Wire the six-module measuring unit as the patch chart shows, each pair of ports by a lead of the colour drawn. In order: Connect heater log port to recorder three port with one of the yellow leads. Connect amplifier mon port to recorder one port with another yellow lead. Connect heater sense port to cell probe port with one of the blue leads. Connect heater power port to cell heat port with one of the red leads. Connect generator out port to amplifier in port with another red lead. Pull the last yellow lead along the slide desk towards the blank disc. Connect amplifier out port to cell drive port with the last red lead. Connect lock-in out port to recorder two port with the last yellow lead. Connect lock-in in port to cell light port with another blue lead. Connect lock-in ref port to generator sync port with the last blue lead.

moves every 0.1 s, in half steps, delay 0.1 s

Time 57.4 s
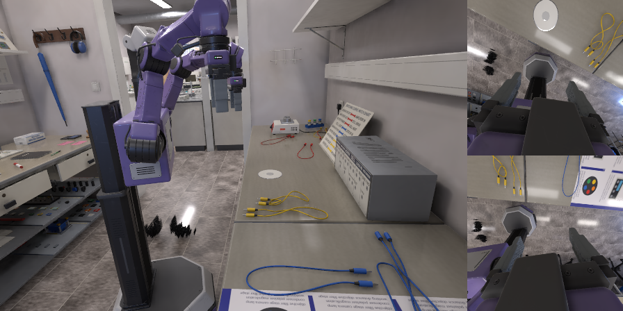C518 R492522411500600500517500401094e438486473 L502538527500600500517500401094e438491580

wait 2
R504506502501502503500
R511516505e504498493
R520530510503506508500e506498487
R529542514504508511500e507496481
R535554519505510513500e511496477
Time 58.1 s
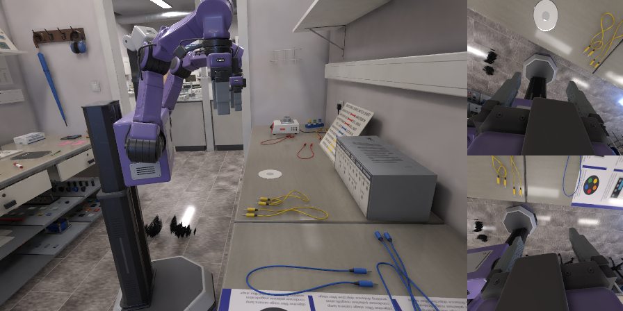C518 R493524412498600501516501401094e439486472 L502538527500600500517500401094e438491580

R540566526504510515500e512496470
R544578537503512517500e514496467
R549588551502512519500e516498463
R550594562502512519500e518498458
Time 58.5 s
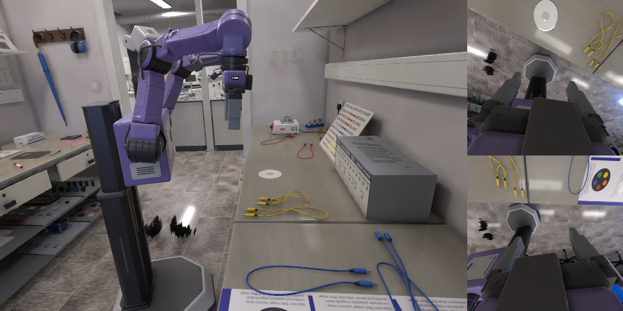C518 R500534416489599503510504401094e441486467 L502538527500600500517500401094e438491580

R550596576500512518500e519498452
R544596588500518518500e519498443
R531590595497526519500e519500434
R516578595497534521500e521504426
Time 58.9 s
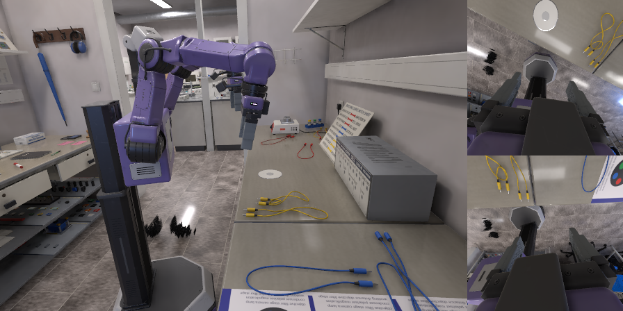C518 R508550428478598505501505400094e444485460 L502538527500600500517500401094e438491580

R504562587494540522500e519508420
R496546581492546521500e518512418
R492532576489548519500e517516415
R491520573486550515500e515518414
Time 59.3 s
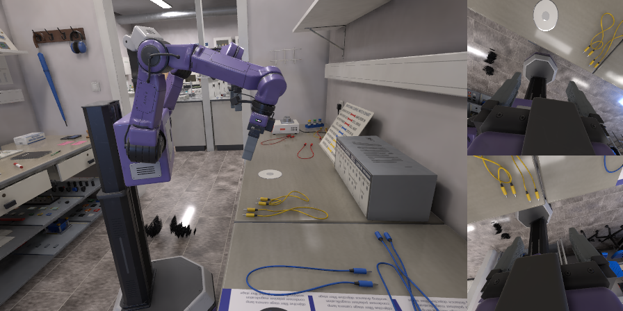C518 R510562443467594507480500402094e448486447 L502538527500600500517500401094e438491580

R492508572485550513500e514522413
R491498569483552507500e513528415
R492488565485552504500e509532418
R494478562485554499500e506536419
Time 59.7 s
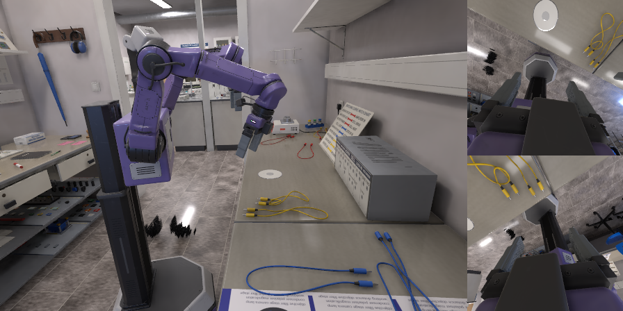C518 R508565455462592509453489412094e450490434 L502538527500600500517500401094e438491580

R497470556487552494500e506540419
R497466552487544485500e507546417
R501474547492518471500e511554419
R508488542494480457500e513554428
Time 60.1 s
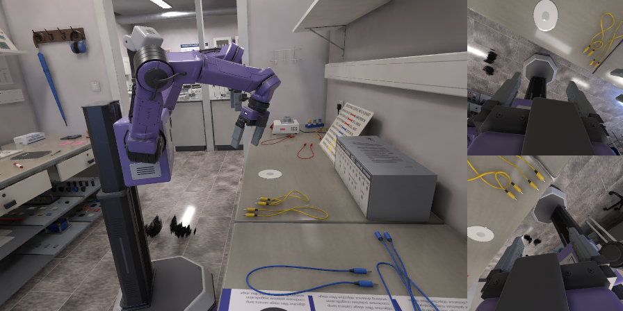C518 R507560466469595511428485432094e452498417 L502538527500600500517500401094e438491580

R519500538497442447500e515550443
R525504535495418442500e514542458
R530500535495412442500e512536466
R531492533491414445500e510532471
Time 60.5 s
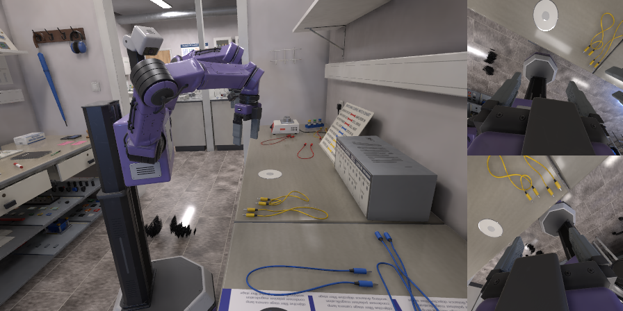C518 R510559472497600504450501413094e455506409 L502538527500600500517500401094e438491580

R529484532492422447500e508530475
R525478530491432451500e506526478
R522476528492444456500e503522481
R517476524492454463500e503518486
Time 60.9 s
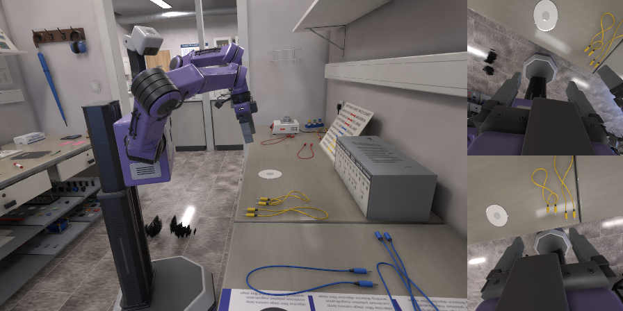C518 R515557477522597503490506401094e456509405 L502538527500600500517500401094e438491580

R513478520493464470500e503516488
R509482513494474479500
R506488510497484488500
hold
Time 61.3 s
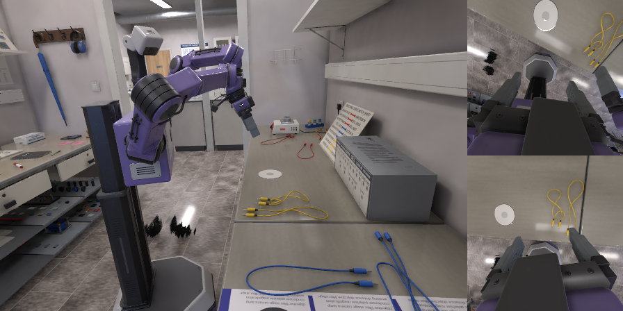C518 R517554480540592506514501401094e456512403 L502538527500600500517500401094e438491580

hold
hold
hold
B505500500
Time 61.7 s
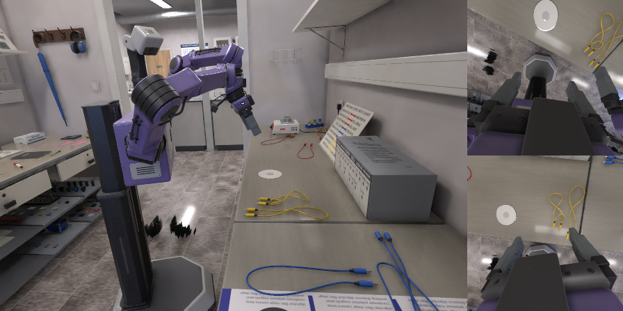C518 R518553481542591507518500402094e456512403 L502538527500600500517500401094e438491580

B516500500
B532500500
B546500500
B557500500
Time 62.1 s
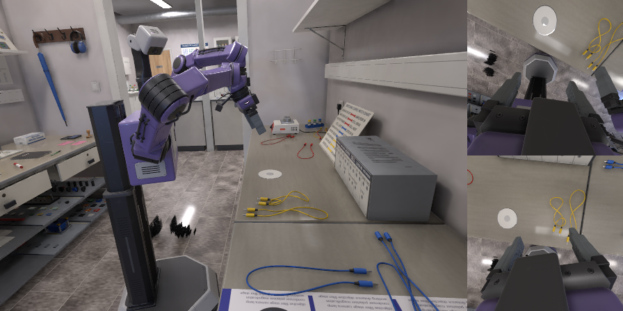C518 R524552482542590508518500402094e462512404 L509538528501600500517500401094e444491581

B561500500
B559500500
B550500500
B538500500
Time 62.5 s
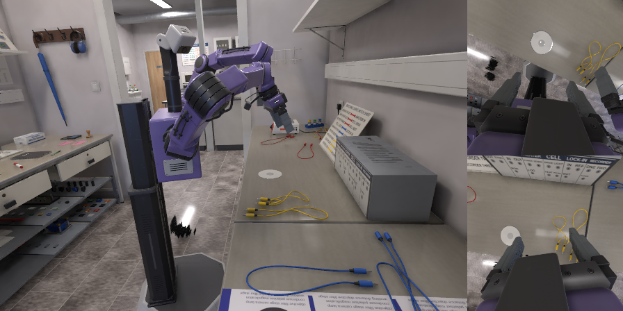C518 R552553487541591507517500402094e490512409 L537539533500600500517500401094e472491586

B523500500
R492496498 B509500497
B500500486
B498500468
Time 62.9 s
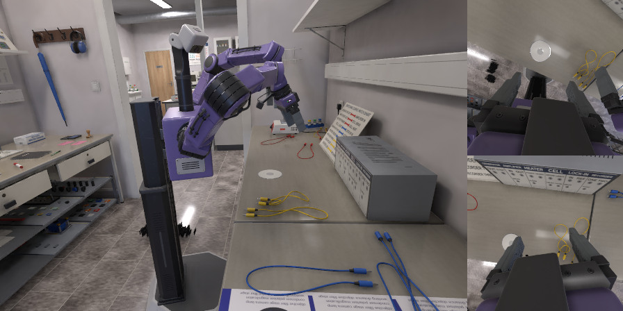C518 R558553488541591507517500401094e496512410 L543539534500600500517500401094e478491587

R495498496 L497498496 B499500449
B500500436
R503502495500502500500 L504502495 B501500430
L499500497 B501500429
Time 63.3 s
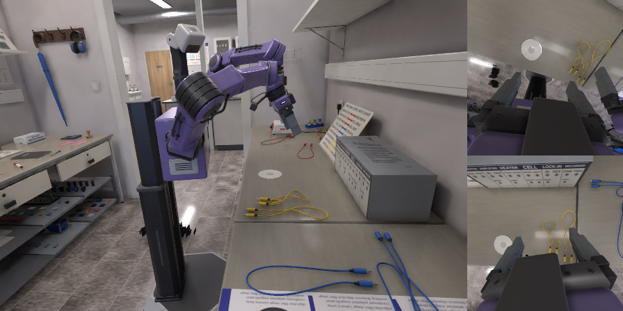C518 R551553470542591501503500400094e482513403 L543538518500600500502500400094e485491582

B500500434
B499500443
B500500458
R501500503 L501500503 B500500476
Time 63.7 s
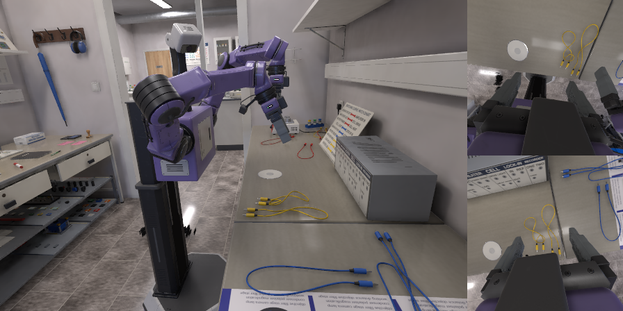C518 R540553450542591493484500401094e459513397 L541538499500600500485500401094e497491571

R503500504
R504500506500498500500 L504500506
hold
hold
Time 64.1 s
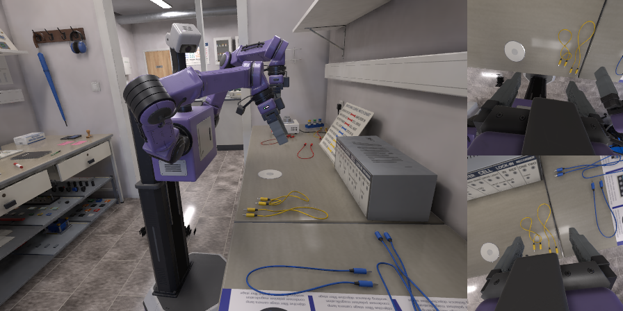C518 R539553448542591492482500402094e454512396 L541538497500600500482500402094e499491569

L498500499
R501500498
hold
hold
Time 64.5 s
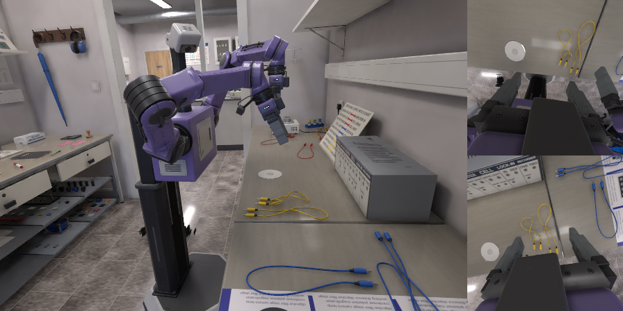C518 R539553448542591493482500402094e455513396 L541538497500600500482500402094e499491569

R500500500500492500489 L498504499500508500500
R502500496500482500462e503524484 L498512495499518497495
R504502491500466500500 L498522490498534495500
R506504487500452500474 L497532488498546495495
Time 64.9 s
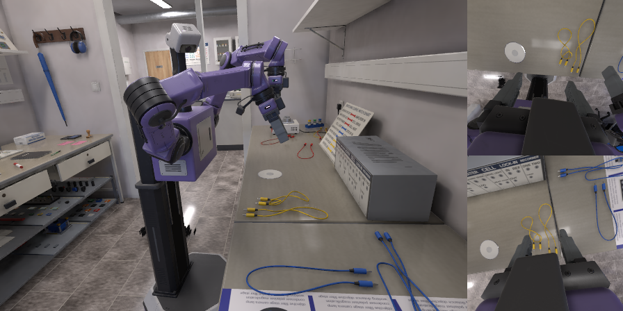C518 R539553448542591496491500400056e455515394 L540540496501600499474500403089e500491570

R503508484500436500500 L494544481497562492500
R498514481500424500493 L493550479495574491494e539522521
R490522480500416500500 L489556477494582490500e546528525
R481528480500412500500 L490556475493586492495e552534526
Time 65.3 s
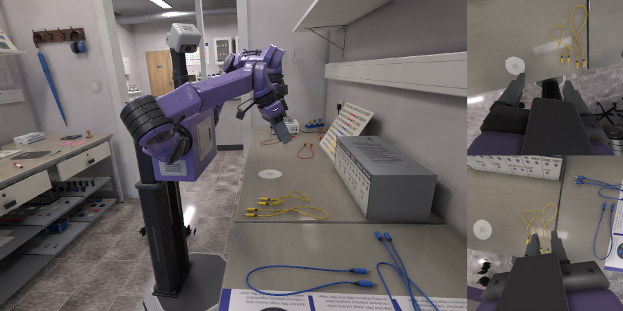C518 R540554445541591511525500403025e454523390 L539547493505600497444500417078e503493572

R472534480500412500500 L490556475490586493500e551538523
R463538480500412500500 L490556475489586495495e554544522
R453544482500412500500 L488556474489586495500e555550520
R448546483500412500500 L487556476488586497495e556554517
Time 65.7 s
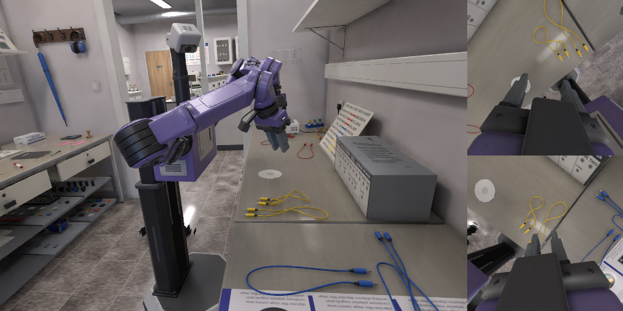C518 R535560442531591530569500428025e450534385 L538556489505599489411500455068e512499576

R442550487498412499500 L485558475488584497500e556560512
R436552489498412499500 L485558475487584498494
R431554491499412502500 L485558477488584501500
R428554492499412502500 L485556477488586503495
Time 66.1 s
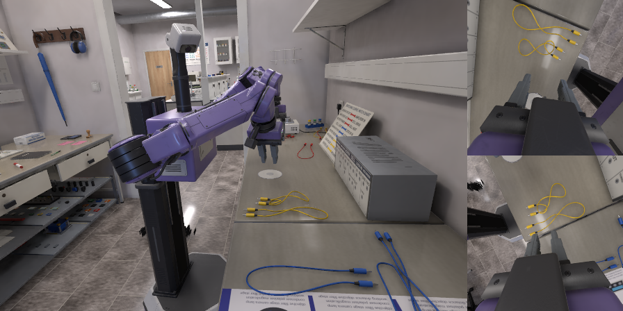C518 R525568439513591540596499471025e446542382 L535566485500598481400500503057e521509578

R428554492499412502500 L485556477489586504500e549576491
R428552492500412500500 L485556477489586504495e545580484
R429550490500412500500 L484556479490586506500
R433548487499412502500 L483556480490586506494
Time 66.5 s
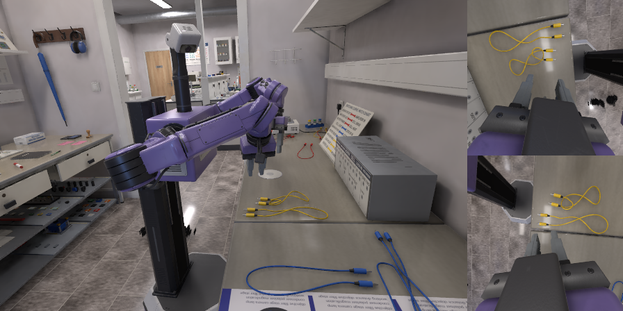C518 R512579438489591541596500527025e443547382 L533576480485597479417500556047e531524575

R436544484499412502500 L482556482491584509500
R443542481499412502500 L482558482491586509495e523574458
R446540478500412500500 L482558482493584510500e518574449
R452540476500414500500 L484556483495586511495e511570441
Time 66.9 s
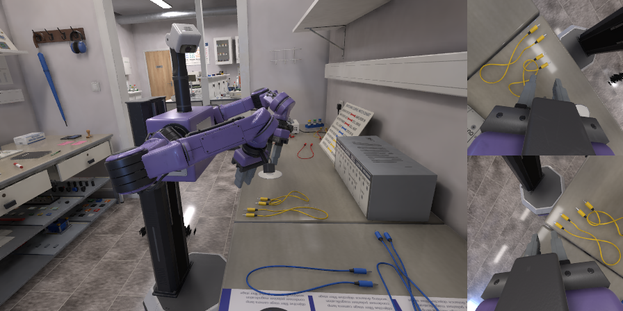C518 R502585435472591532575500566025e443548382 L530585478472595484449500586036e534533571

R458536477500422500500 L483556485497586512500e503564435
R463532480499432502500 L485556486497584510496
R474524485500448500500 L486558487497578510500
R483516489500464500500 L489556490500568509500
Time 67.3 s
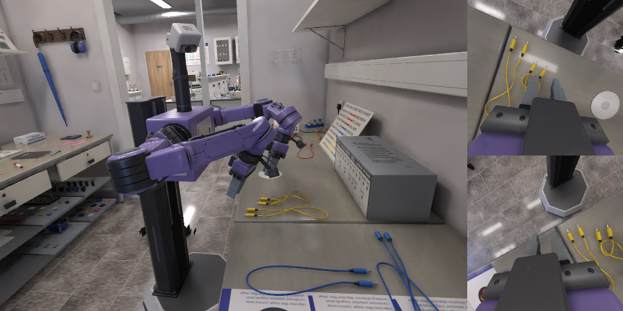C518 R495591431461590517539500592025e444548382 L527594475462592498496500600027e535545560

R492508494500480500500 L492552494501554507500
L494546495500538504500
R498500499 L497536496499522502500
L498526499500510500500
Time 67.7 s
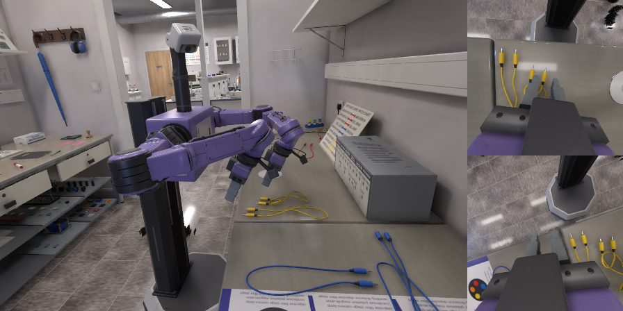C518 R494593430459590512527500596025e444548382 L526603474459591511526500597027e533551551

L500514500
hold
hold
hold
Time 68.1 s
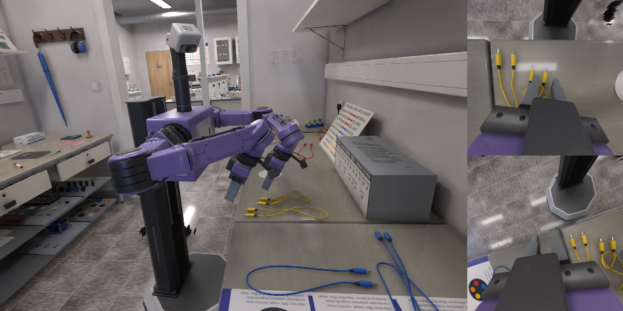C518 R494593430459590512527500596025e444548381 L526606473460591512529500596027e533553549

L499506502
L498516504
L496530503500498500500e504524506
L496542505e502530505
L496548503500496500500e502534505
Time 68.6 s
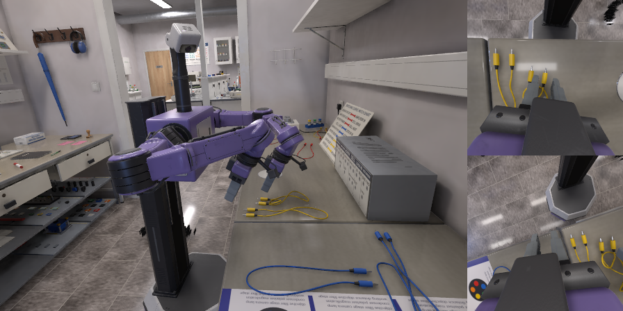C518 R494593430459590512527500596025e444549381 L526610474460591512528500596027e533556550

L496550503e500534504
L496544503
L497536501
L499526502
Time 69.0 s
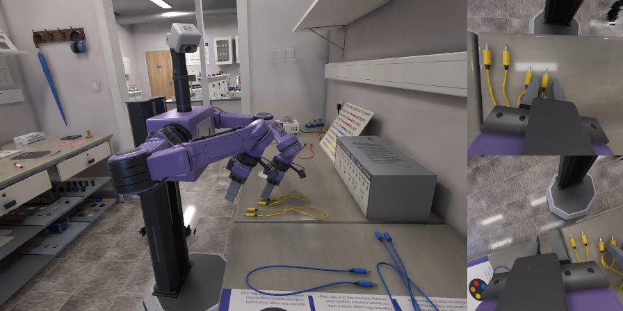C518 R494593430459590512527500596025e444548381 L525617474459591511527500596027e533560550

L500518500
hold
L500504500500500500473
hold
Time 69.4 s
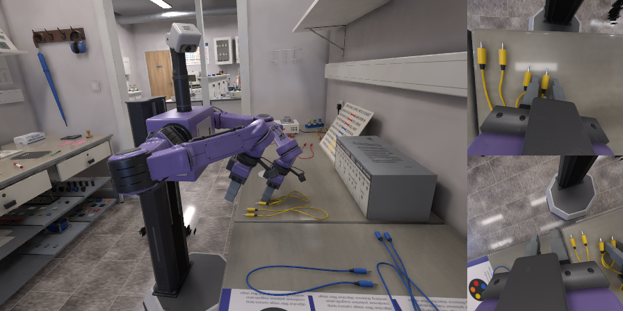C518 R494593430459590512527500596025e444548381 L525619474459591511527500596012e533562550

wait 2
L500500500
L500494500
L499486502
L505470504500502500500
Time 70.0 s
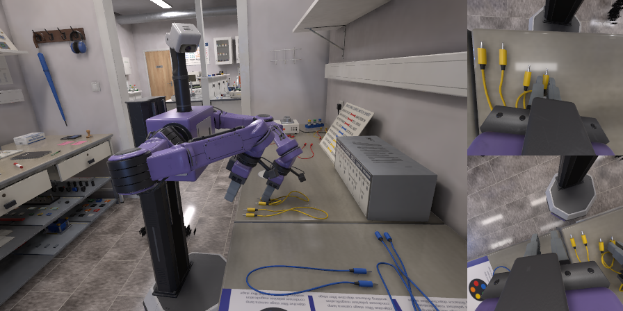C518 R494593430459590512527500596025e444548381 L525619474459591511527500596011e533562550

R501500503 L512458512500508500500
R505502507 L530446526500518500500
R514504518 L548442543500528500500
R530508535 L574442563500542500500
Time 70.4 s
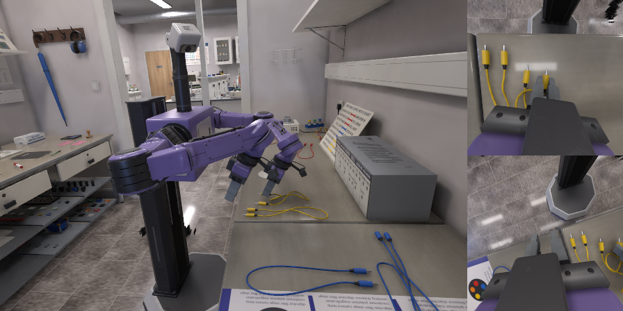C518 R494593431459590512527500596025e444548382 L527613476460591513531500595011e534558551

R544512555 L592444581500552500500e508470529
R564516578e601460521 L605446591502562501500e505472527
R578520596 L609448596502564501500e506466525
R588524607 L602454588502560501500e501454525
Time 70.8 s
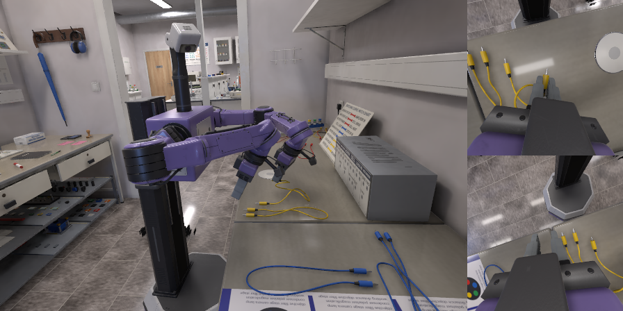C518 R500594438459590511527500596025e455542383 L540604488465591523555500584011e535552556

R589526610501500498500 L591460578500552500500e500448522
R583530603 L569470558500540500500e497452514
R571532591 L549478542500528500500e497466510
R555534569 L525486521501516498500e498480504
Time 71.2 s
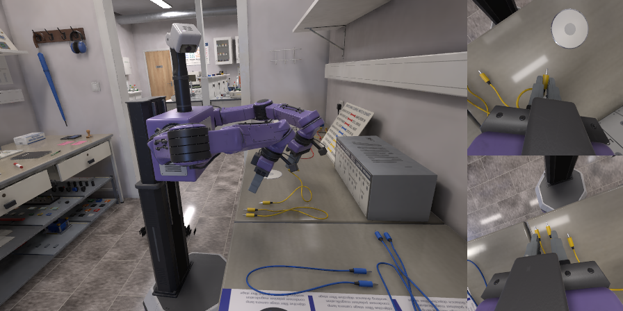C518 R516599458458590511526501596025e482537395 L557596502474591533580501561011e535543560

R539532548 Le499490502
R521526526 L502498501
R511520510
R503512504
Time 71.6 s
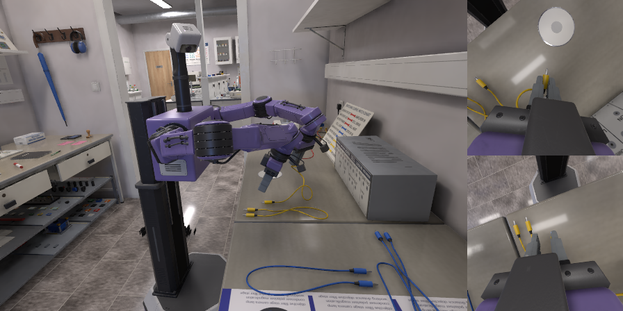C518 R522604465459590511526501596025e488538399 L559595504476591535583500556011e535542560

hold
hold
hold
L500498509500492500500
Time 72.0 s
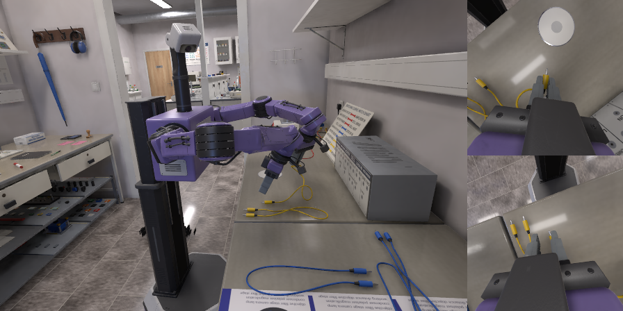C518 R523606466459591511527500596025e489539400 L559595504476591535582500557011e535542560

L500498518500486500500
L500496527500478500500
R500498500500498500500 L502494532499474502500
R505496503500494500500 L501494530499474502500
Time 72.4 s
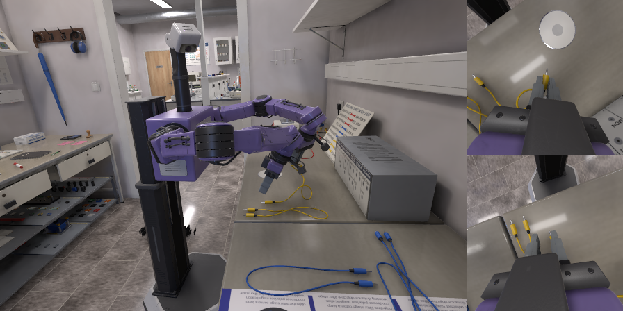C518 R523606466459591511527500596025e489539400 L559595507473591532576500565011e535541564

R513492504500488500500 L502494528500476500500
R521490508500480500500
R526492511500474500500 L500498509
R528496511500474500500
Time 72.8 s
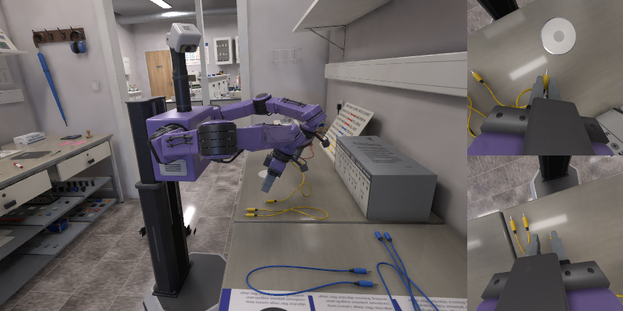C518 R525604467458590507517500598025e492538403 L560594511470591529569500572011e536539568

R524502510500476500500
R517508506500484500500
R509512504
hold
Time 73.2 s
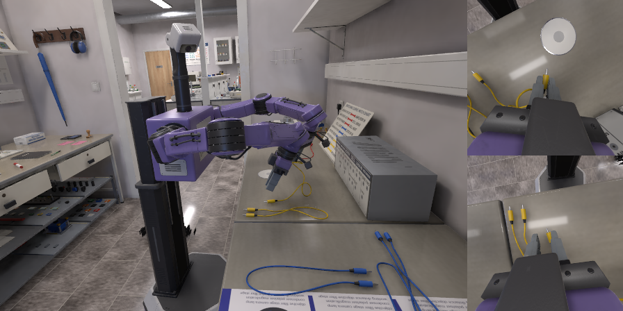C518 R529605468457590503507500600025e495538406 L560594511470591529569500572011e536539568

hold
hold
hold
R500508500498496499500
R501516503498490499500
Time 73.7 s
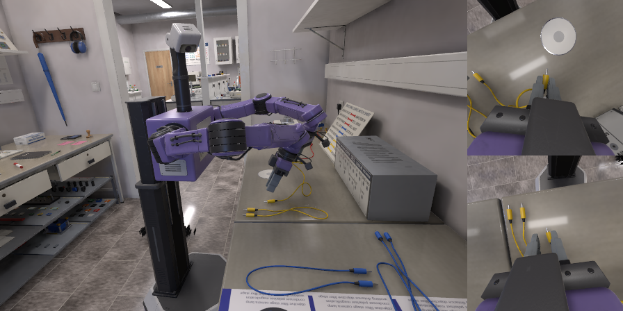C518 R529606468457590503506500600025e496539407 L559594511470591529569500572011e536539568

R505530504498482499500
R507540508500478500500
R508548506500478500500
R507548508501482498500
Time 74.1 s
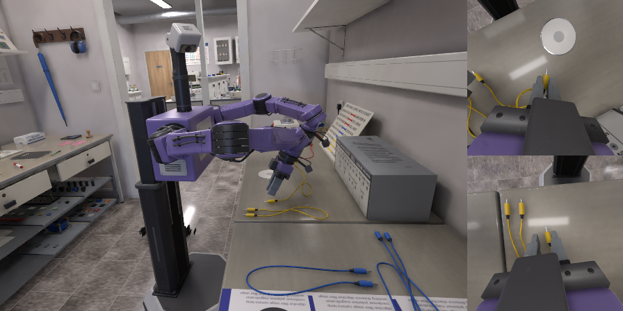C518 R530612469458590497495501600025e499542410 L559594511470591529569500572011e536539568

R505544504501488498500e512530508
R501536503e507526504
R500526500e503520499
R500516500e501514498
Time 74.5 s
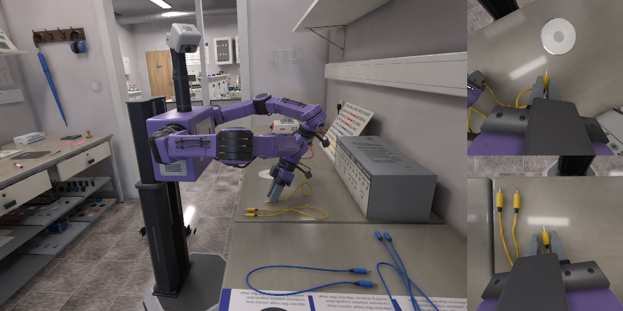C518 R531618470458591495489500599025e501546411 L559594511470591529569500572011e536540568

R500508500
R500504500500500500475
hold
hold
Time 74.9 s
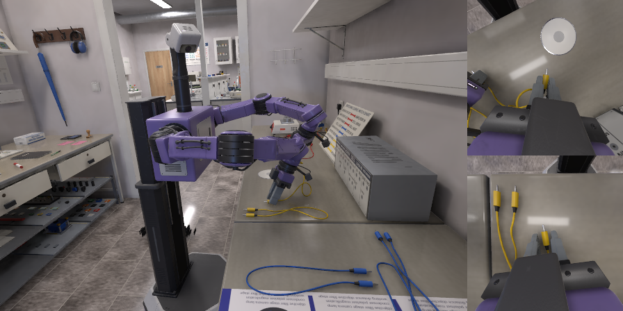C518 R531620469458591495489500599025e501547410 L559594511470591529569500572011e536539568

hold
hold
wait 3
R500498500 L500500500500498500500
R500492500 L502498501500490500500
